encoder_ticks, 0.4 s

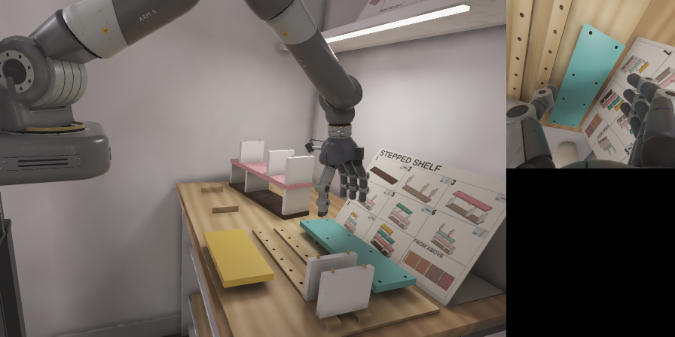R joints 33 52 31 83 -49 54 -18, 713 -155 150, 12 -4 -99, 97 23 11, 120, tips 0 -73 176, 30 71 178, 0 71 179, -30 71 178. Torso joints 859. Base. Camera 122 -715 419, 48 84 -25, 88 -48 6
2425,2644,2397,2995,1492,2659,1838,120,0,-73,176,30,71,178,0,71,179,-30,71,178,859,0,0,2048

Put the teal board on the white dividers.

2425,2730,2344,2876,1537,2740,1915,124,0,-75,176,30,72,178,0,72,178,-30,72,178,860,0,0,2048
